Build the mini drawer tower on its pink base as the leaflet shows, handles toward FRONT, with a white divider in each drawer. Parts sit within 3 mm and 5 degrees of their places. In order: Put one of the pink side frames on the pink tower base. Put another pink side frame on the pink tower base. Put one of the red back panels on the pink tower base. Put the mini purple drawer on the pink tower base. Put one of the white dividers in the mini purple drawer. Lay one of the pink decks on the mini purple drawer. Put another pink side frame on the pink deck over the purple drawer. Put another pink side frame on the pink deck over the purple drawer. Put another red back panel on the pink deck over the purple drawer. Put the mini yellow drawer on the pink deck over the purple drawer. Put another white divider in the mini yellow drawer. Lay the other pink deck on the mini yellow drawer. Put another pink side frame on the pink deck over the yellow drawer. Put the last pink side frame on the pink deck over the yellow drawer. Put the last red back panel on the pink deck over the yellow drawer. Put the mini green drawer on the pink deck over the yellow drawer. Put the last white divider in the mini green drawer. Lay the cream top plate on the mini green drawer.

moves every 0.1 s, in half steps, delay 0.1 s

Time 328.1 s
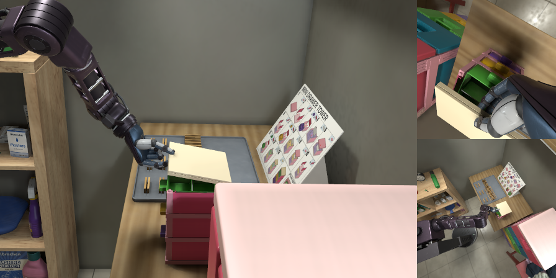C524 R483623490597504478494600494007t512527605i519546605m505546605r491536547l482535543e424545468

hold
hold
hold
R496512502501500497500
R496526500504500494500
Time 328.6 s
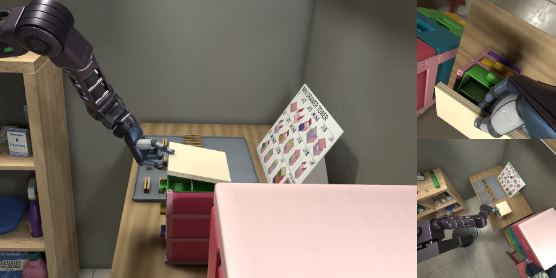C524 R483624491597504478495600493007t512527605i519546605m505546605r491536547l482535543e424546469

R496522500502500495500
hold
hold
hold
hold
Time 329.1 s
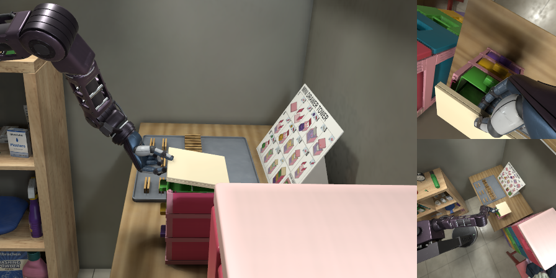C524 R482627490598502478497600495007t512527605i519546605m505546605r491536547l482535543e426548470

R500500500
R500502500501500497500
R498506501
R496506502
R496506502
hold
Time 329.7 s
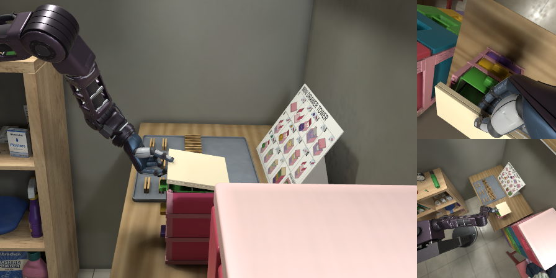C524 R483629490598501478498600495007t512527605i519546605m505546605r491536547l482535543e426549471

R496502502
hold
R499498503498498501500t501520493i499494498
hold
R501498502500500500500
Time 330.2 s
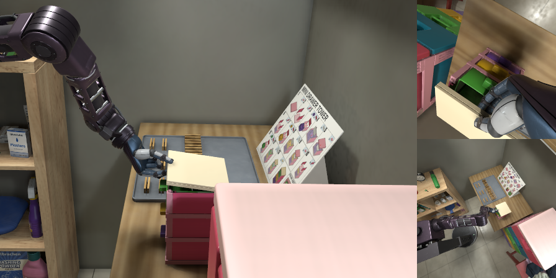C524 R483629490598501479498600495007t512527605i519546605m505546605r491536547l482535543e426549471

hold
hold
R496498502
hold
Rt501510497i499497499m500495498
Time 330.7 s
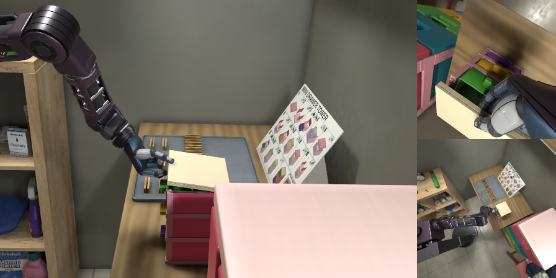C524 R483629490598502479497600495007t512527605i519547605m505546605r491536547l482535543e426549471

R498500501t500499500i500499500m500499500
R496502502t500498500i500502500m500502500
R492504501t500496500i500504500m500504500
R486506502i500505500m500505500
R484508502
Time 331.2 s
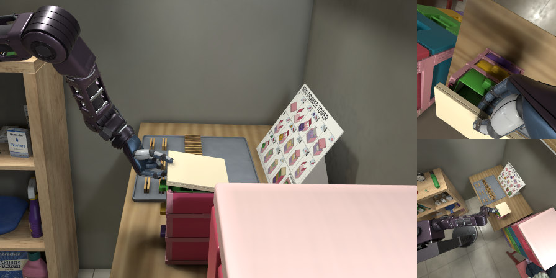C524 R482630490598501479498600495013t512523605i519549605m505547604r491536547l482535543e426550471

R483510501t500500499m500505501
R481506501t500501500
R477502501
R474498500
R471492499m500501500r500500501l500500501
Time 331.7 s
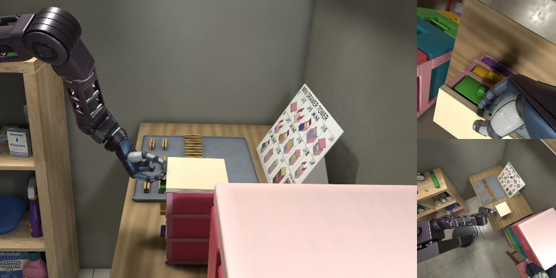C524 R477632490598501479498600495017t512523605i519552605m505553605r491536547l482535543e427550472

R474484500t500501500i500501500r500499503
R481484501r500497504l500498504
Rt500502500r500499505l500499503
Rr500499503l501498503
Rl501499503
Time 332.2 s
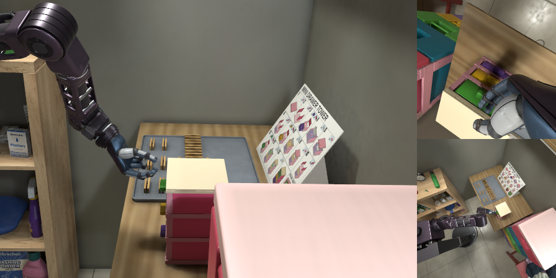C524 R473629490598501479498600495017t512524605i519553605m505554605r491534551l481534546e425548470

Rr500500502l501499503
R492496501t500495500i501506500m500505500l500500501
R474482500t500488500i501513500m500512500r500500502l500500501e491492484
R454468500r500500502l500500501e484482472
R444460500
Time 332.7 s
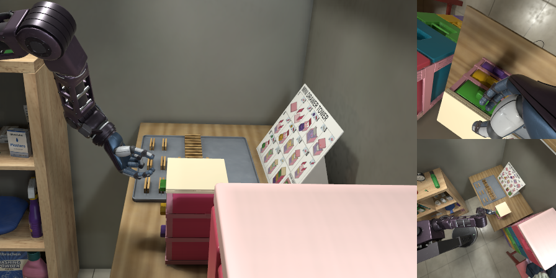C524 R470627489598501479497600495030t512518605i520561605m505561606r491534554l482532549e425547469

R441458499e485466489
R441458499e488456507
R446462501e491454519
R466476501e494470516
hold
